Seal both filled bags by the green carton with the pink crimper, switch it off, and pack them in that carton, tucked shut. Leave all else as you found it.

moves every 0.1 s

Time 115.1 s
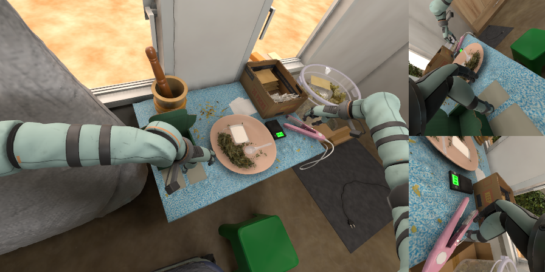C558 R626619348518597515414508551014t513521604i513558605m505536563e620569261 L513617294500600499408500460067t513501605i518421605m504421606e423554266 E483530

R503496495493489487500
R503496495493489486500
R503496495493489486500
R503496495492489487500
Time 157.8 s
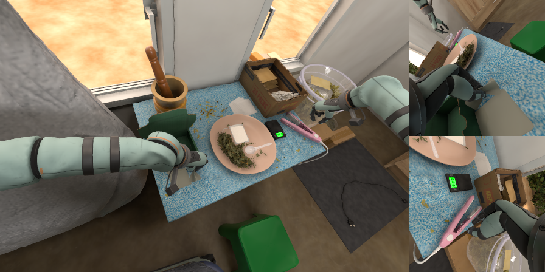C558 R625610342538592492436533569003t513528604i513551605m506537563e627551259 L512629296500600500409500460000t512471605i516460605m504462605e425562264 E483530

L499480499
L500475499
L500476499
L500485498
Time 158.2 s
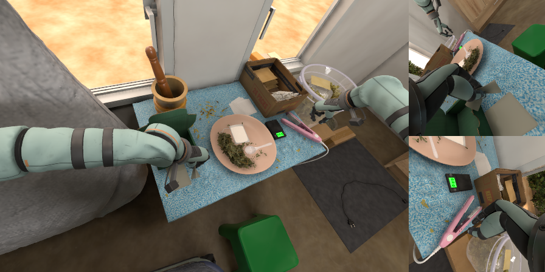C558 R625609342538592492436533569003t513528604i513551605m506537563e627551259 L512620296500600500408500460000t512471605i516460605m504462605e423556266 E483530

hold
hold
hold
hold
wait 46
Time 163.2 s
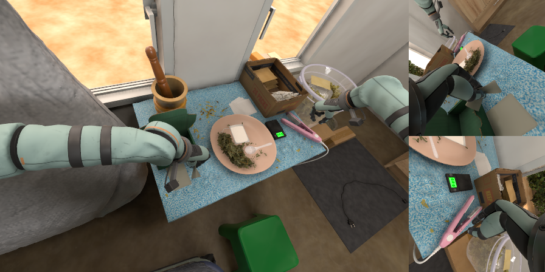C559 R625610342538592492436533569003t513528604i513551605m506537563e627551259 L512619296500600500408500460000t512471605i516460605m504462605e423556266 E483530

L486485506502500501500
L473474513505500502500
L473481523510500504500
L480495531514500506500
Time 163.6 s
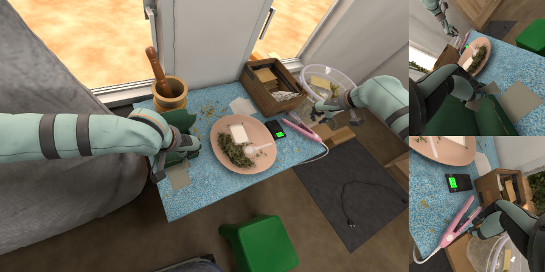C558 R625610342538592492436533569003t513528604i513551605m506537563e627551259 L505612301498600506408500460000t512471605i516460605m504462605e417550265 E483530

L486508528512500506500
L490517520509500504500
L494521510
L498522503502500501500
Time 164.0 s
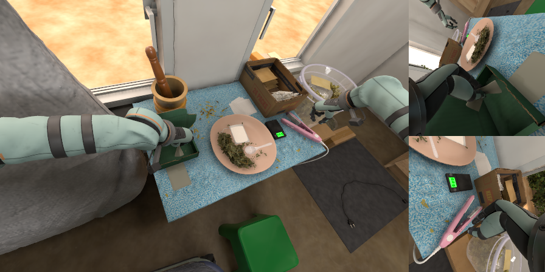C559 R625610342538592492436533569003t513528604i513551605m506537563e627551258 L499619313491597522408500460000t512471605i516460605m504462605e418555264 E483530

L499523501e508513499
L500521500
L500512499t502490497i501503499m500498500
Lt501501499i502490501m499487501
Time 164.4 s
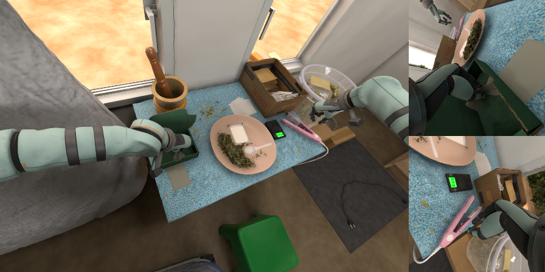C558 R625610342538592492436533569003t513528604i513551605m506537563e627551259 L499628313490597522408500460000t512471605i516460605m504462605e420560263 E483530

Lt501509499i502483501m500483500
L499498499t501512499i501481500m500486500
Li500484500m500489500
Lt500504500i500489499
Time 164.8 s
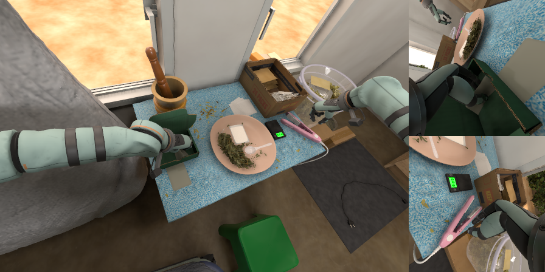C558 R625610342538592492436533569003t513528604i513551605m506537563e627551259 L499628313490597522408500460021t513479604i518444605m504446605e420560263 E483530

Li500493499
Li500498500
Li500503500
Li500504501
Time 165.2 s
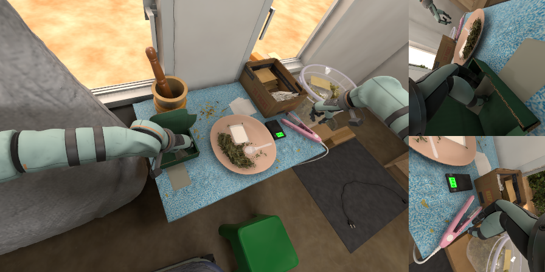C558 R625610342538592492436533569003t513528604i513551605m506537563e627551259 L499628313490597522408500460029t513481604i518437605m503441606e420560263 E483530

hold
Li500502500
hold
Li500501500
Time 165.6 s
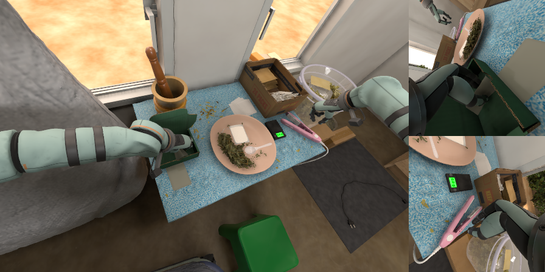C558 R625610342538592492436533569003t513528604i513551605m506537563e627551259 L499628313490597522408500460028t513481604i518440605m503441606e420560263 E483530

hold
L500496498
L501485497
L501473495
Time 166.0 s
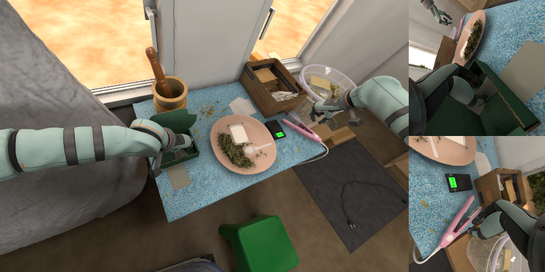C558 R625610342538592492436533569003t513528604i513551605m506537563e627551259 L499625313490597523408500460028t513481604i518440605m503441606e420558263 E483530

L502469493
L502470489t500503500i500497500m500497500
L502477476t500508500i500492500m500492500
L503485462499500499500t500513500i500487500m500487500
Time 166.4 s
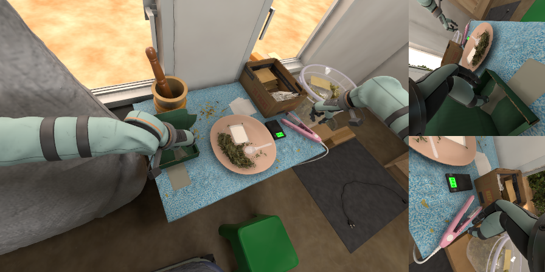C558 R625610342538592492436533569003t513528604i513551605m506537563e627551259 L500614307490597523408500460033t513484604i518437605m503438606e416552264 E483530

L498495458494500497500t500517500i500484500m500483500
L492503460489500495500i500488500
L489508468486500494500
L488510476485501494500
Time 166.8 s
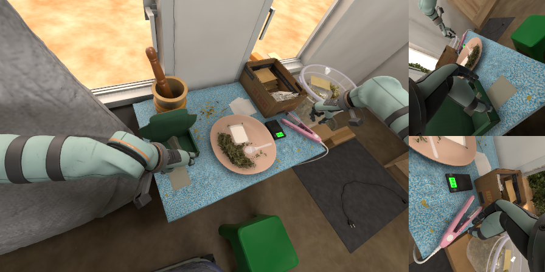C558 R625610342538592492436533569003t513528604i513551605m506537563e627552259 L498614292495599512408501460064t513499605i518422606m503422606e408553259 E483530

L491506487490500496500
hold
hold
L500499499
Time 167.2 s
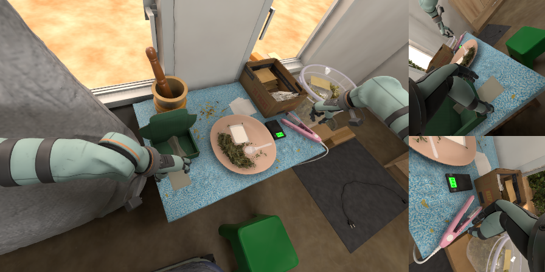C558 R625610342538592492436533569003t513528604i513551605m506537563e627552259 L496616287500600501408500460067t513501604i518421606m503421606e406553258 E483530

hold
hold
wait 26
L508517506500501499500e512510506
L514533513e522520508
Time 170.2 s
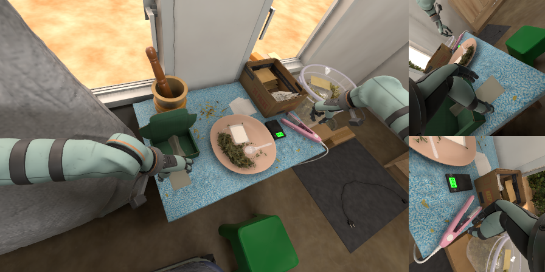C558 R625610342538592492436533569003t513528604i513551605m506537563e627551259 L498622289500600500408500461067t513501604i518421606m503421606e408555259 E483530

L510530510e518520504
L504518503500500500500e509514500
L500508499
hold
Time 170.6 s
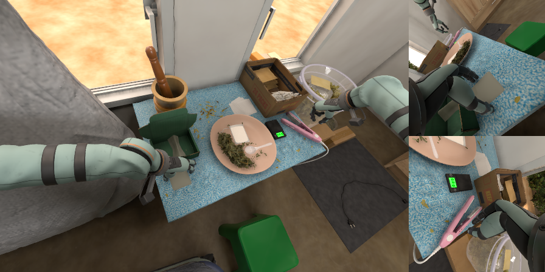C558 R625609342538592492436533569003t513528604i513551605m506537563e627551259 L500629291501600500408501461067t513501604i518421606m503420605e413561260 E483530

hold
Lt500497500i500502500m500502500
Lt500495500i500504500m500505500
Lt500495500i500504500
Lt500495500i500504500m500505500
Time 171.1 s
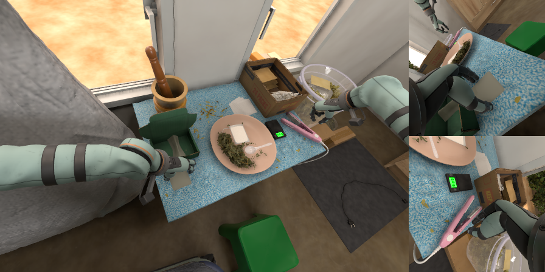C558 R625610342538592492436533569003t513528604i513551605m506537563e627551259 L500629291501600500408501461061t513497604i518425606m503422605e412561259 E483530

Lt500495500i500504500m500505500
Lt500495500i500504500m500505500
Lt500495500i500504500m500505500
Lt500495500i500504500m500505500
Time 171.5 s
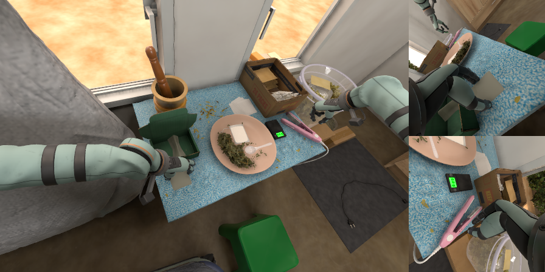C558 R625610342538592492436533569003t513528604i513551605m506537563e627551259 L500629291501600500408501461051t513492604i518430606m503428605e412561260 E483530

Lt500495500i500505500m500505500
Lt500495500m500505500
Lt500495500i500505500m500505500
Li500505500m500505500
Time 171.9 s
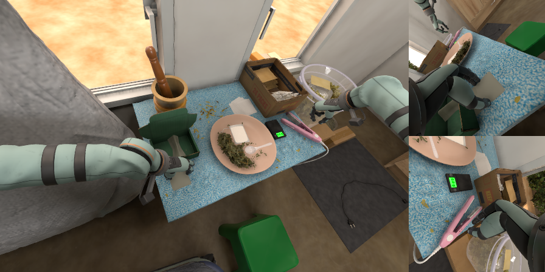C558 R625610342538592492436533569003t513528604i513551605m506537563e627551259 L500629291501600500408501461042t513489604i518434606m504433605e412561260 E483530

Lt500496500i500505500m500505500
Lt500496500i500506500m500505500
Lt500496500i500506500m500505500
Lt500496500i500506500m500505500
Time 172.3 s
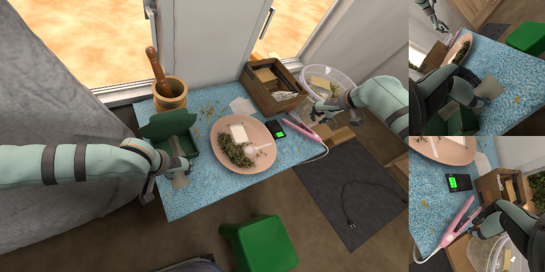C558 R625610342538592492436533569003t513528604i513551605m506537563e627551259 L500629291501600500408501461035t513486605i518438606m504438605e412561260 E483530

Lt500495500i500507500m500505500
Lt500495500i500507500m500505500
Lt500495500i500508499m500505500
Lt500495500i500508499m500505500
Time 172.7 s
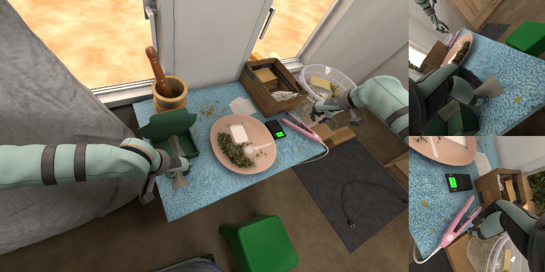C558 R625610342538592492436533569003t513528604i513551605m506537563e627551259 L500629291501600500408501461024t513481605i518444606m504444605e412561260 E483530

Lt500495500i500507499m500505500
Lt500495500i500505500m500505500
Lt500494500i500505500m500505500
Lt500493500i500505500m500505500
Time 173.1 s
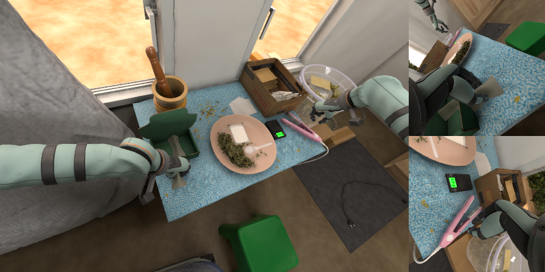C558 R625610342538592492436533569003t513528604i513551605m506537563e627551259 L500629291500600500408500461013t513478605i518452605m504451605e413561260 E483530

Lt500493500i500505500m500505500
Lt500492499i500505500m500505500
L500501499t500491499i500506499m500506500
Lt500491499i500506498m500506499
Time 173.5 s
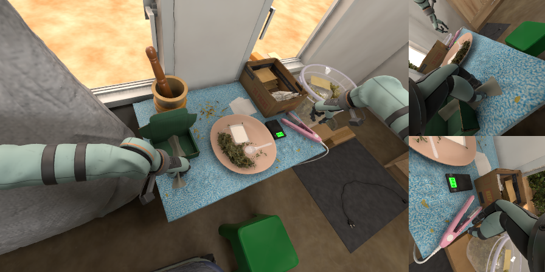C558 R625610342538592492436533569003t513528604i513551605m506537563e627551259 L500629291500600500408500461002t512473605i518458605m504457606e413561260 E483530

Lt500492499m500506499
Lt500492499
Lt500491499
Lt501493498i499501500
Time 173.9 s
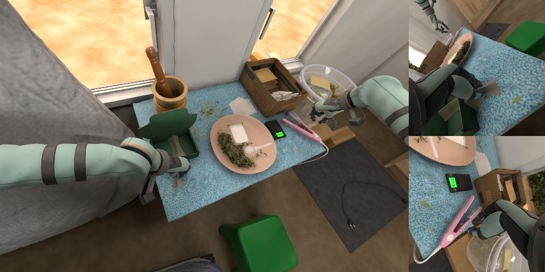C558 R625610342538592492436533569003t513528604i513551605m506537563e627551259 L500629291500600500408500461000t512471606i518459605m503460606e413561260 E483530

Lt501488496i499504498m500504498
Lt502484494i499508497m501506497
hold
hold
hold
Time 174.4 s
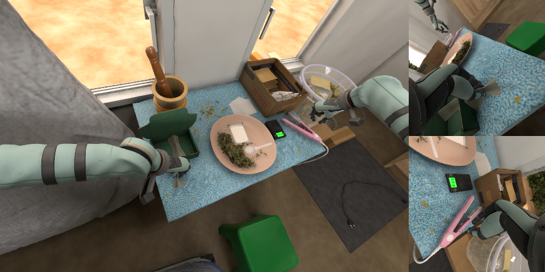C558 R625610342538592492436533569003t513528604i513551605m506537563e627551259 L500629291500600500408500461000t512470605i518459605m505461606e413561260 E483530

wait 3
L499499499
L499491499
L499481499
L500475498
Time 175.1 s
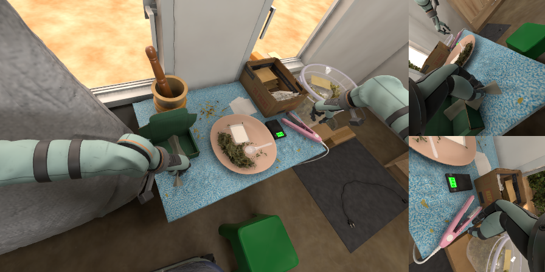C559 R625609342538592492436533569003t513528604i513551605m506537563e627551258 L500623291500600500408500460000t513470605i518459605m505461606e412558260 E483530

L500476498
L500485499
hold
hold
hold
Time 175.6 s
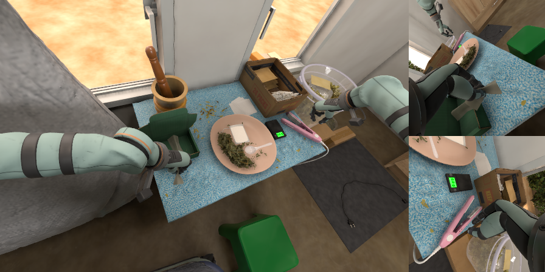C559 R625610342538592492436533569003t513528604i513551605m506537563e627551259 L500619291501600500408500460000t513470605i518459605m505461606e411554261 E483530

hold
hold
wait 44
L492484510503500501500
L485473521507500503500
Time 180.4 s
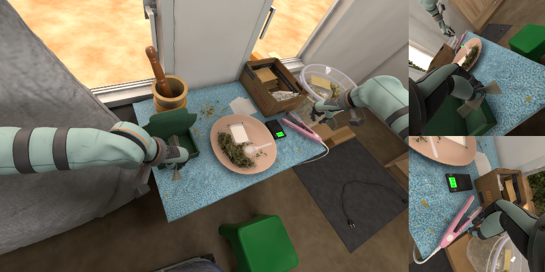C559 R625610342538592492436533569003t513528604i513551605m506537563e627551258 L498614294499600503408501461000t513470605i518459605m505461606e410552261 E483530

L483482528511500505500
R497495498 L484497532513500506500
R487480494 L488509527511500505500
R476464488 L492517517508500503500
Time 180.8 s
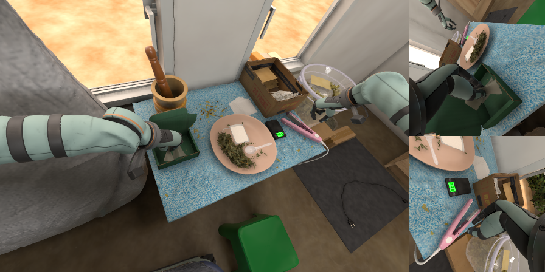C559 R623606341538592492436533569003t513528604i513551605m506537563e628548257 L492614306492598518408500461000t513470605i518459605m505461606e409550261 E483530

R469458485500499500500 L495520508505500502500
R466460485499496501500t500497500i499503500 L498522502
R463469487499490502500t500496500i499504500 L499523500
R462478489499485503500 L499521500
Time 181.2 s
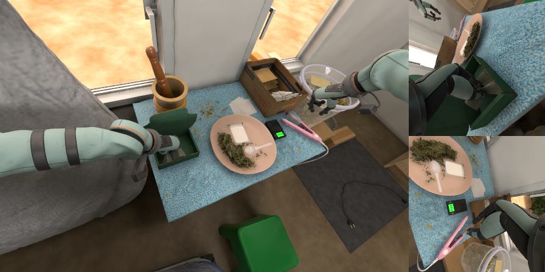C558 R606590336538592496428532562007t513525604i513554605m506537563e629535256 L491626310491597522408500461000t513470605i518459605m505461606e411557260 E483530

R466486492499483504500i500502500 L500512499t501491497i499501499m499499499
R469493494499483504500 Lt500502499i500490501m499490500
R471496495499482504500 Lt500510499i500483500m499479501
R472497496499482504500 Lt500513500i501484501m500483500
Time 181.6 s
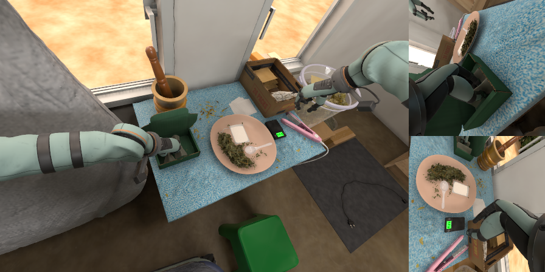C558 R592588335533594504413529540009t513524604i513555605m506537563e628537258 L491628309491597522408500461013t512474605i518449605m504447606e412560260 E483530

R473498496499482504500 Lt500510500i500484499m500489499
R473499496500482504500 Li499488499
R473499497500482504500 Li499491499
R473498497499483503500 L500496499i500499500
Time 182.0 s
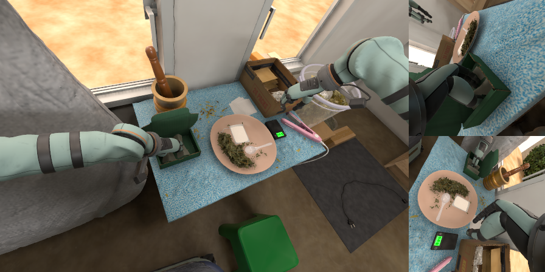C559 R579588334526596511404524514009t513524604i513555605m506537563e625544263 L491628309491597522408500461030t512481604i517435604m504440605e412560259 E483530

R473498497499483503500 L500485497i500504501
R473498497499482504500 L501473495
R473498497499482504500 L501468495e496480503
R473499497500483503500 L500467495e495478503
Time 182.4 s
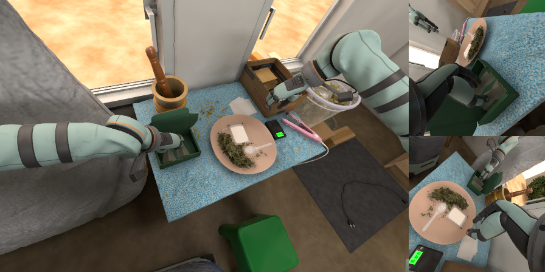C558 R567588334517597516403519487009t513524604i513555605m506537563e620550270 L491617308491597522408500461028t512481604i517440605m504440605e410554260 E483530

R473499497500483503500 L496463492e491475500
R473499497499482503500 L491458490
R473498498499482503500 L487457491500503500500
R473499498499483504500 L484460493500508500500t500497500i500503500m500502500
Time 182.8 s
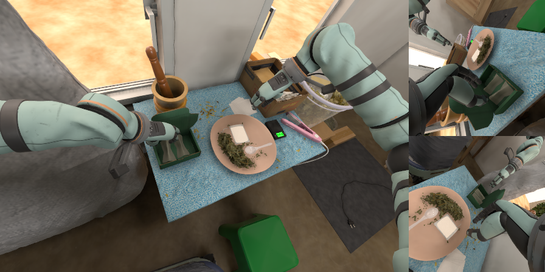C558 R555588333507598518409514460009t513524604i513555605m506537563e612555277 L487599304491597523407500464028t512481604i517440605m504440605e404542259 E483530

R473499498500483504500 L485470498500513500500t500495500i500505500m500504500
R473498498500483503500 L487481503500516500500m500504500
R472499498499482503500 L489488505500517500500t500498500i500502500m500501500
R472499498499482503500 L491491506500517500500t501494499i500504499m500501500
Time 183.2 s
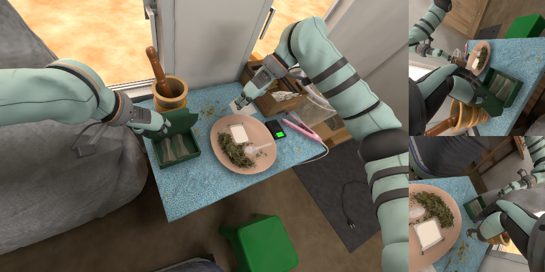C558 R544589333499598518421510440009t513524604i513555605m506537563e603558284 L482592306496597524401500484020t513477604i517445605m504444605e400535255 E483530

R473498498500483503500 L491493506500517500500t500499500i500501500
R474498498500483504500 L491494506500518500500t500496499i500503499m500502500
R473499497499483504500 L491494506501518500500t500501500i500499500m499500500
R473499498499483503500 L492494506501517499500t500502500m500501500
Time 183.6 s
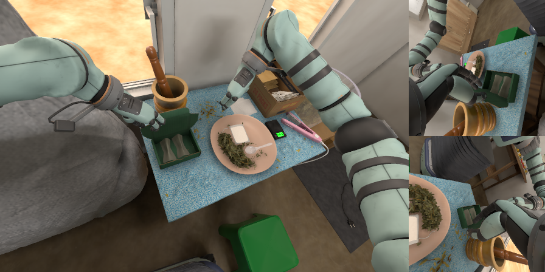C559 R530589332488598514442504418009t513524604i513555605m506537563e592559291 L478590309504597525401500514016t513474604i517447605m503445605e400539255 E483530

R473498498500482503500 L491494507500517500500
R473498498500482503500 L491494507500517500500
R473499498500483503500 L492495506501517500500
R473499498500483504500 L492495506501518500500
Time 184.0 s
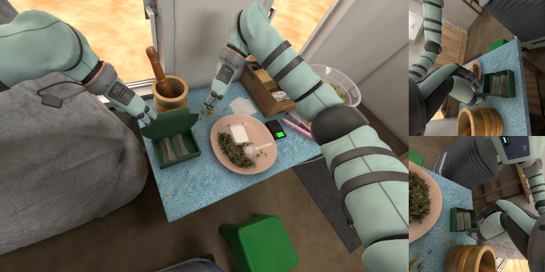C559 R518589332480598509467502406009t513524604i513555605m506537563e579558296 L475588313511597523409501540018t513476604i517446605m504445605e403541257 E483530

R473498498500483504500 L492494506500518500500e515500510
R475498499500484503500 L492494506500516500500
R485498499500490501500 L495495503501509500500
R495498498 L499497500
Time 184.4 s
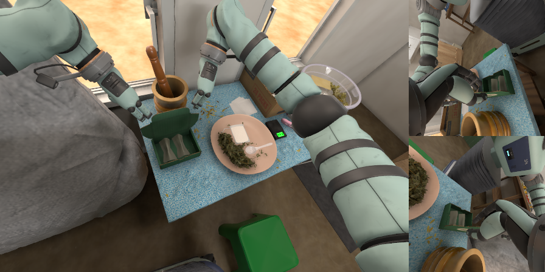C559 R509589331475597504485500401009t513524604i513555605m506537563e567555298 L472586315516596521418501557018t513476604i517446605m504445605e408541260 E483530

hold
hold
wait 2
R501499499
hold
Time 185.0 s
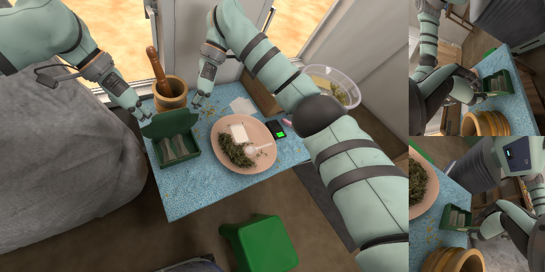C559 R509589331475597504485500401009t513524604i513555605m506537563e567555298 L472586315516596521418501557018t513476604i517446605m504445605e408541260 E483530

R501498499
hold
hold
hold
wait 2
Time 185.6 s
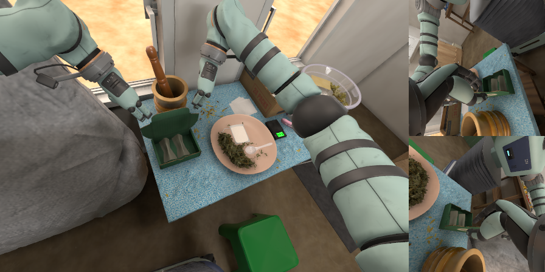C559 R509589331475597504485500401009t513524604i513555605m506537563e567555298 L472586315516596521418501557018t513476604i517446605m504445605e408541260 E483530

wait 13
Lt500502501i500496501m500502499
Lt500511502i499486503m500511491
Lt500520502i497478502m501516477
Lt500528499i496472498m501515466
